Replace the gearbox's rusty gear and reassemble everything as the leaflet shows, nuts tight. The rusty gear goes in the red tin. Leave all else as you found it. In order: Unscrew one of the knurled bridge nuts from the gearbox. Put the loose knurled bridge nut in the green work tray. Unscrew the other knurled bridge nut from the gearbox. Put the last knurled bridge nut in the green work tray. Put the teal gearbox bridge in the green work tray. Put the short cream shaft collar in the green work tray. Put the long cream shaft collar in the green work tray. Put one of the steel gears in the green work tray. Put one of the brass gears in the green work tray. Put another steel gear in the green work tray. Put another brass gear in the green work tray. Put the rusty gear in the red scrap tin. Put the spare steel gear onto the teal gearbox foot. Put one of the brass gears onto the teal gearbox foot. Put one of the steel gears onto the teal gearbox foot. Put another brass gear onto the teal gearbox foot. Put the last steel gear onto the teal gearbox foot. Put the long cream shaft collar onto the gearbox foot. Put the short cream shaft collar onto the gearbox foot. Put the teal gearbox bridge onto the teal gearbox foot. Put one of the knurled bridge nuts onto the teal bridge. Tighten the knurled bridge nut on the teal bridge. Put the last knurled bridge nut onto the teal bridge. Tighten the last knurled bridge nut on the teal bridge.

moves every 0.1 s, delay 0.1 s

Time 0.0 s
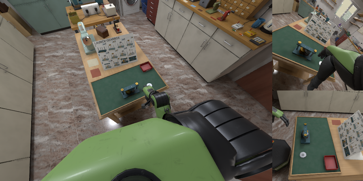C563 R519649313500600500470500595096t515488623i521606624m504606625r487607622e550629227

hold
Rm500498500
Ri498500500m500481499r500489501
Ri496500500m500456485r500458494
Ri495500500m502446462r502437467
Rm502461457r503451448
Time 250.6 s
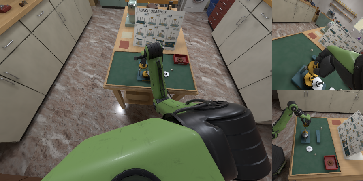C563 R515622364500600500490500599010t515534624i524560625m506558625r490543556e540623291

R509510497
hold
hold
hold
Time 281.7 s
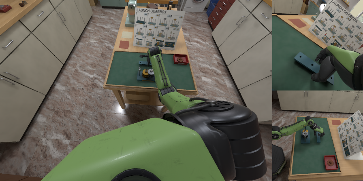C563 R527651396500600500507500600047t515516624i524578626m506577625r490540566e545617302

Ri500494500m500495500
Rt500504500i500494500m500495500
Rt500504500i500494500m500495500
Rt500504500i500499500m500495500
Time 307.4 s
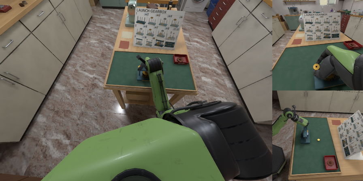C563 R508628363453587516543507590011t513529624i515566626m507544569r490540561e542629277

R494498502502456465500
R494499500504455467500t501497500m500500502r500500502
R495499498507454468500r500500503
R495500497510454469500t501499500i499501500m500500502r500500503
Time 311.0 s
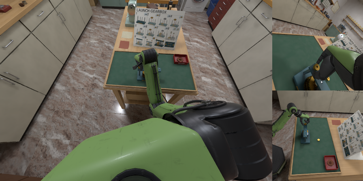C563 R507628363515598512450497586018t515524624i515570626m506544574r490540566e533626285

R497503495516459472500i500494500
R499502496511474482500t500503501
R500500499503493495500t500501500i501496499
R501499503493516511500t501507498i502490497m500500498r500500498
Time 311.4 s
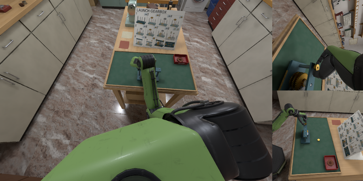C563 R507628363534583545413510549012t515528624i515565626m506544574r490540566e529628278

R502498505486533523500t501513496i502484495m500500497r500500497
R503497505484542529500t501515495i502483494m500500497r500500497
R504498503486545530500t502516495i503483494m500500497r500500497
R505498502490546531500m500500497r500500497
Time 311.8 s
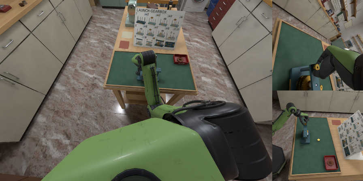C563 R507628363523595519437500577009t515530624i515563625m506544571r490540563e531626284

R506499501492547531500m500500497r500500497
R506500500495546532500t503514496m500500497r500500497
R506500499497545533500
R505501497499543535500m500500497r500501498
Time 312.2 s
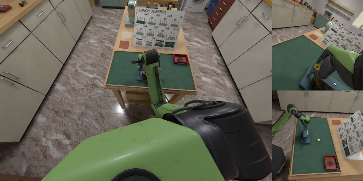C563 R507628363483599503500497600008t514530623i517563625m506544568r490540559e537627284

R505502496501540535500t503511497i501487496
R504501497501525523500t501504499i500496499m500500501r500500501
R501500499500506506500t500499500i500501500
R497498501499485486500t500498500i500502500
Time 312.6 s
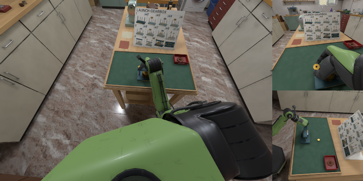C563 R508628363447583520549510587009t514530624i517564626m506544565r490541558e543630276

R496497503499468471500t500497500i500503500
R495497503500459465500t500496500i500502500
R494498501502456466500i500503500m500500501r500500501
R494499499504455467500i499502500m500500504r500499504
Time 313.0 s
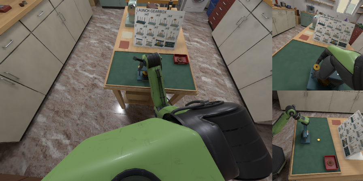C563 R507628363473596505515499599014t514527624i517567626m506544567r490541559e539627283

R494500498507454468500t501499501i499502500m500500505r500499505
R494501498510454469500t501499501m500500505r500500505
R495501497512454470500t501503501i499495500m500500504
R497502495515455470500t500505500m500500502
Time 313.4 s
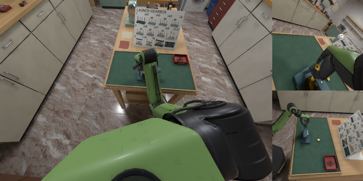C563 R507628363515598512450497586017t514524624i516570626m506544572r490540564e532626285

R497503494516459472500t501503500i500496500r500500501
R498502496511474482500t501507499i501494499
R499500499503493495500t501512497i502488497m500500497r500500498
R501499503493516511500t501518494i502483494r500500497
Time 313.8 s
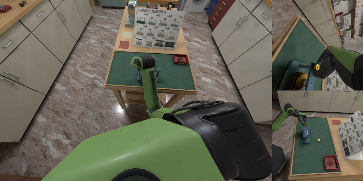C563 R506628363534582545413510548011t515528625i515565626m506544574r490540566e529628278

R502498505486534523500m500500497r500500497
R504497506484543529500t501516495m500500497r500500497
R505497505486546530500t502517495i503483495m500500497r500500497
R505498504489546531500t502517495m500500497r500500497
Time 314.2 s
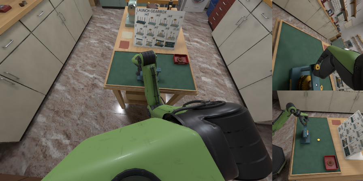C563 R507628363523595519437500577008t515531624i515564625m507544570r490540562e531626284

R506499502492546531500
R506500500495546532500t502516495i502484494m500500497r500501497
R507501499497545533500t501513497i501487496m500500497
R507502498499544535500t501510498i501489497m500500497r500501498
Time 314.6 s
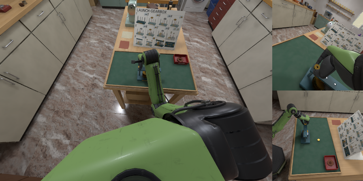C563 R507628363483599503500497600008t515531624i516563626m507544567r490541559e537626284

R507502497501540534500t501507498i501492498
R505502497501524522500t500503499i500497499m500500501r500500501
R502501498501506506500t500500499i500501500m500500502
R498499501499485486500t500499500i500502500
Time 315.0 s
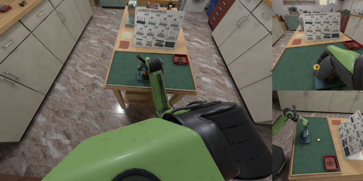C563 R508628363448583520549510587010t515529624i516564626m507544564r490541557e543630276

R496498502499468471500t500498500i500503500
R494497503500459465500t500496500i500503500
R494498502502456466500t500496500i500504500m500499503r500499503
R494499500504455467500m500500506r500499505
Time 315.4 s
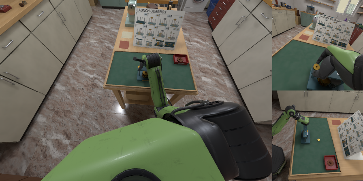C563 R507628363473596505515499599014t515527624i516568626m507544566r490541558e539627282

R494500498506454468500i499501500m500500506r500499506
R494500497509454469500m500500504
R495501496512454470500t500505500i499495500m499500503r500500503
R497502495515455470500i500493500
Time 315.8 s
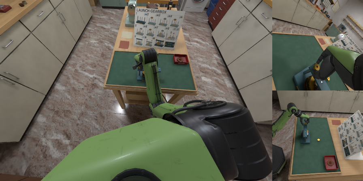C563 R507628363516598512449498586018t515524624i515570626m507543572r490540564e532626285

R497503495516459472500t500505500
R498501496511474482500i500495499
R499500499503493495500t500507498i501490497m500500498r500500498
R501499503493516511500t501514496i502485495m500500497r500500497
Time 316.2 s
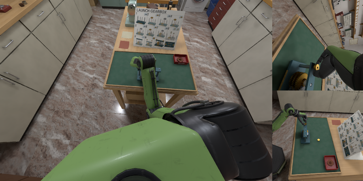C563 R506628363534583545413510548011t515529625i515565626m506543574r490540566e529628278

R503498504486534523500t501515495i502484495m500500497r500500497
R503497505485543529500t502516495i503483495m500500497r500500497
R504498504487545530500m500500497r500500497
R505499503489546531500i503483494m500500497r500500497
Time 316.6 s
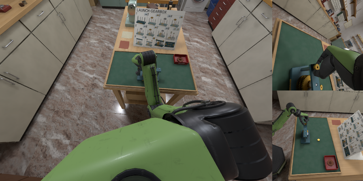C563 R507628363523595519437500577008t514530624i515563625m506544571r490540562e531626284

R505499501492546531500t503514496i502485495m500500497r500500497
R505500500494546532500t503511497i501487496m500500497r500501497
R506501499497545534500t503510497i501488496m500500497
R506502497499544535500t503509498i501490497m500500497r500501498
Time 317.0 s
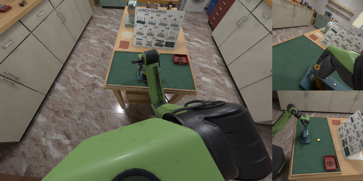C563 R507628363483599502500497600008t514530624i516563626m506544567r490541558e537626284

R506502496501539534500t502507499i501493498
R504501497501524522500t501502500i501497500m500500501r500500501
R501501499501509509500t500499500i500501500
R500500500t500498500i500501500m500500502
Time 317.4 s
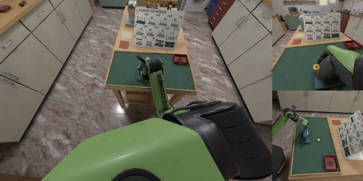C563 R508628363448583520549510587009t514530624i515564626m506544564r490541557e543630276

Rt500497499i500502499
Rt500496500i500503500
Ri499504500m500499503r500499503
R500500500499498497500t501497501m500500505r500499505
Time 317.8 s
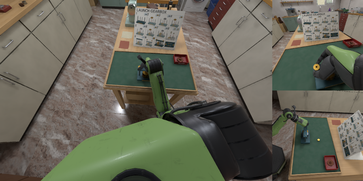C563 R508628363447582521550510586014t514527624i516567625m506544566r490541558e544630275

R497499502499484485500m500500505r500499506
R495498503499468471500t501499500m500501505
R494498503500459465500m500500502r500500503
R494498502502456466500m500500502
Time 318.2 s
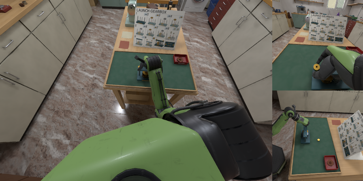C563 R507628363462592510530502595018t515524625i515571626m506543572r490540564e541628280

R494499500504455467500
R494500498507454468500
R495501497509454469500
R496501496512455470500t500504500i500494500
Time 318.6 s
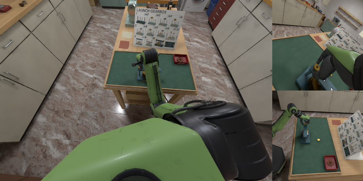C563 R507628363506600506465496594018t515524624i515571626m506543574r490540566e534626285

R496502495515455470500t500505500i500493500
R497502494516459472500
R498501496511474482500t501500500i500497499
R499500499503493495500t500504499i501492498r500500499
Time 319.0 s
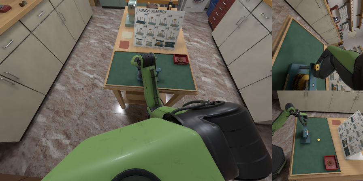C563 R507628363533586540416507554011t515528624i515566626m506543574r490540566e530628279

R501499503493516511500t501511497i502486496m500500497r500500497
R503498505486534523500t501516495i503482494
R504498505484543529500m500500497r500500497
R504498504486545530500t502515496i503482494m500500497r500500497
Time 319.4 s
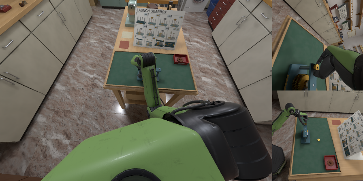C563 R507628363529591529425503566008t515530624i515563625m506543571r490540563e530627282

R505499503490546531500m500500497r500500497
R506499501492546531500m500500497r500500497
R506500500494545532500i503483494m500500497r500501497
R506501498497545533500
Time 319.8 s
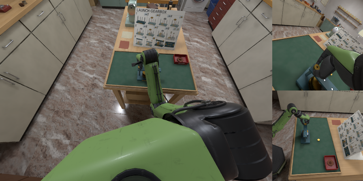C563 R507628363495600503483496598008t515530624i515563625m507543568r490540560e536626285

R506502497500544535500t502513496i502484494m500500497r500501498
R505503496501539535500t502510497i501488496
R503501497501524523500t501503499i501496499m500500501r500500501
R501500499500507506500t500499500i501500500
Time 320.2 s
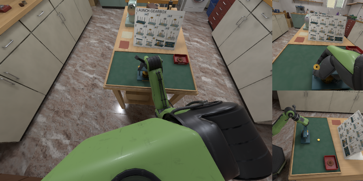C563 R507628363452586517543507590008t514530624i515563625m507543564r490541557e543629277

R498499501499485486500t500498500i500501500
R496498502499468471500t500497500i499503500
R494497503500459465500t500496500i500503500
R494498502502456466500i500504500m500500502r500499503
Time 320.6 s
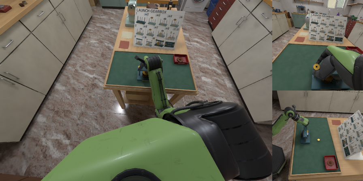C563 R508628363462592510530502595012t514528624i515566626m507543566r490541558e541628280

R494499500504455467500m500501504r500499505
R494500498507454468500m500500506r500499506
R494500497509454469500t501499501m500500502
R495501496512454470500t501503501i500495500m500500504r500500503
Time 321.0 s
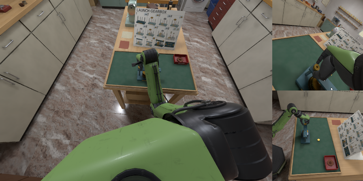C563 R507628363506600506465496594017t514525624i515570626m507544570r490540563e534626285

R496502495515455470500
R497503495516459472500t500505500i500494500
R499501497511474482500t500504499i500496499
R500500499503493495500t500509497i501491497m500500498r500500498
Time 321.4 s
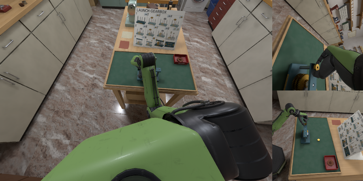C563 R507628363533586540416507554012t515528625i515566626m507544574r490540566e530628279

R501499502493516511500t501515495i502485495m500500497r500500497
R502498504486534523500t501517495i502484495m500500497
R503497505485543529500t502516496m500500497r500500497
R504498504487545530500t502515496m500500497r500500497
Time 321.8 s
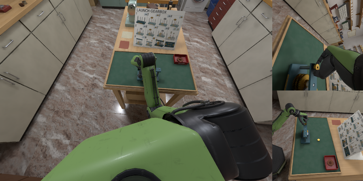C563 R507628363529591529425503566008t515530624i515564625m507544571r490540563e530627282

R505498503489546531500m500500497r500500497
R505499502492546531500i503484495m500500497r500500497
R506500501495546532500
R506501499497545534500m500500497r500501497
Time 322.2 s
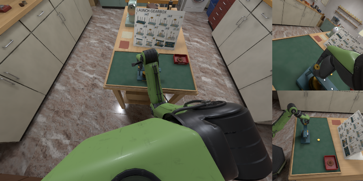C563 R507628363495600503483496598008t515531624i515564625m507544568r490540560e535626285

R505502498499544536500
R505502497501539534500t502511497i501488496
R504501498501524522500t501504499i500496499m500500501r500499501
R501500499500507506500t501499500i500501500m500500502r500499502
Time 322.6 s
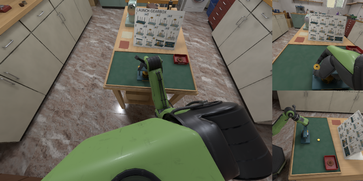C563 R507628363452586517543507590008t514531624i516564625m507544565r490541557e542629277

R498499501499486486500t501498500i501502500
R496498503499468471500t501497500i501503500
R494497503500459465500t500496500i500503500
R494498502502456466500m500500501r500500501
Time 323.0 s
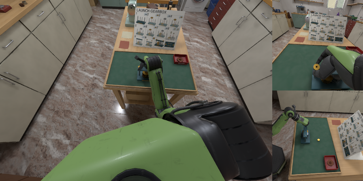C563 R507628363462592510530502595012t515528624i516566625m507544567r490540559e541628280

R494499500504455467500t500498500m500500503r500500503
R495500498507454468500t500498500i499501500m499500505r500500505
R495501497509454469500m499500505r500500505
R495501496512454470500t500504500i499496500m500500504r500500504
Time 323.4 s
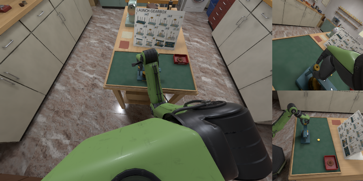C563 R507628363506600506465496594017t514525624i516569625m507544570r490540562e534626285

R496502495515455470500
R497502495516459472500i500495500
R498501497511475482500t501499500i500499499
R499500499503493495500t501505499i501492498r500500499
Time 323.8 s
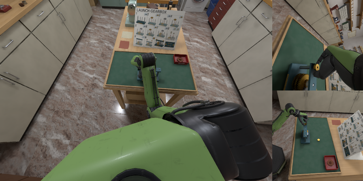C563 R507628363533586540416507554012t515528624i515566626m507544574r490540566e530628279

R501499502493516511500t501512497i502487496m500500497r500500497
R503498504486534523500t501516495i502484495
R504498505484543529500t502515496m500500497r500500497
R504498504486545530500i503484495m500500497r500500497
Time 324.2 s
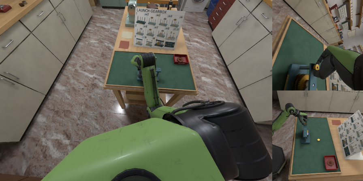C563 R507628363529591529425503567009t515530623i515564625m507544571r490540563e531627282

R505499503489546531500m500500497r500500497
R506500502492546531500m500500497r500500497
R506500500495545532500m500500497r500501497
R506501499497545533500
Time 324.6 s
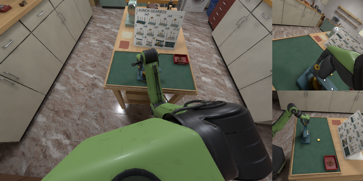C563 R507628363495600503483497598008t515530624i517563625m507544568r490540559e536626285

R506502497499544535500i501484495m500500497r500501498
R506502496501540535500t502510497i501488496
R505502497501525522500t500503499i500496499m500500501r500500501
Rt500499500i501501500
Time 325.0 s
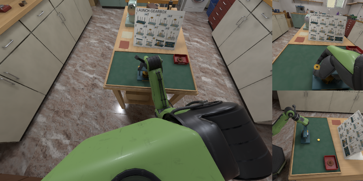C563 R507628363452586517543507590008t515530624i516563625m507544564r490541557e543629277

R501500499500501501500t499498500i500502500
Rt499498500i500503500
hold
Rt500499500
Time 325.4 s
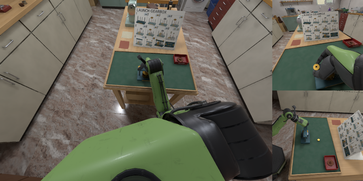C563 R508628363447582521550510586013t515528624i516566625m507544566r490541558e544630275

R499499501500497498500t501498500i500502500m500500503r500499503
R497499502499484485500t500497500i499502500m500500505r500499505
R495498503499468471500m499500506r500499506
R494498503500459465500i499501500
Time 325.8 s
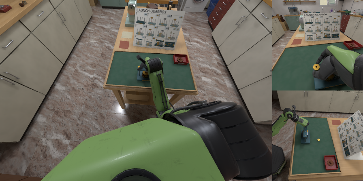C563 R508628363453587516542507590016t515526624i516569625m507544569r490540561e542629277

R494499501502456466500r500500503
R494499499504455467500m500500502
R495499498507454468500
R495500497510454469500
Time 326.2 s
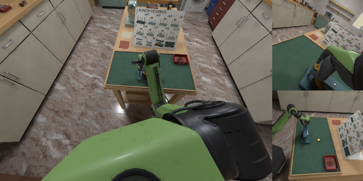C563 R507628363495600503482496598018t515524624i515570625m506544573r490540566e536626285

R495502496512455470500t501503500i500497500
R496502495514456470500i500496500
R497502495516459472500t500503501i500496500
R498501497511474482500t500503501i500496500
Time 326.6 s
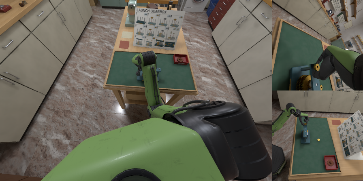C563 R507628363529591529425503566014t515526624i515568625m506544574r490540566e530627281

R499501499503493495500t500503500
R501499503493516511500t500504499i500495499
R503498505486534523500t501509497i501490497m500500497r500501498
R503498505484543529500t501515496i502484495r500500497
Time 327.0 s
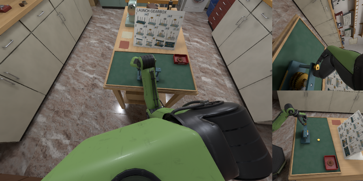C563 R507628363533586539417507555010t515529624i515565626m506544574r490540566e530628279

R504498504486545530500t502515496i503484495m500500497
R505498503490546530500i502484495m500500497r500500497
R505499501492546531500t503515495i502484495m500500497r500500497
R505500500495545532500m500500497r500500497
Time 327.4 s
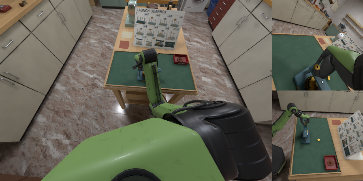C563 R507628363505600505466497594008t514531624i516563625m506544570r490540563e534626285

R506501499497545533500m500500497r500500497
R506502497499544535500
R506502497501540535500t503511497i502488496m500500498
R504501497501524522500t501504499i501496499m500500501r500500501
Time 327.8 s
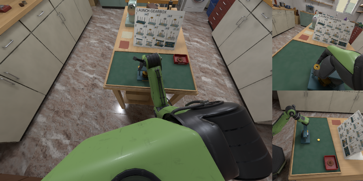C563 R507628363461592510531503595008t514531624i515563625m506544567r490540559e541628280

R501500499500506506500t500499500i500501500
R497499502499485486500t500498500i500502500
R495498503499468471500t500497500i499503500
R494497503500459465500t500496500i500503500
